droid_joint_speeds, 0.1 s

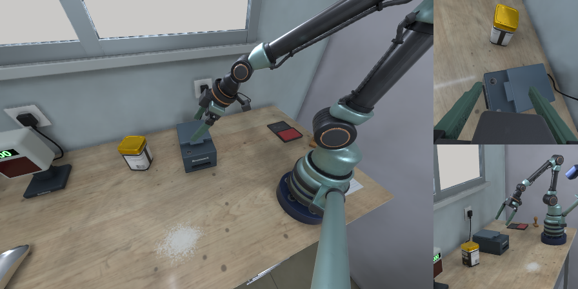R joints -22 -15 140 20 -23, 362 145 207, 53 21 -82, 64 -73 23, 80. Camera 36 399 511, 49 -53 -69, -73 -68 0

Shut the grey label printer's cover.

done
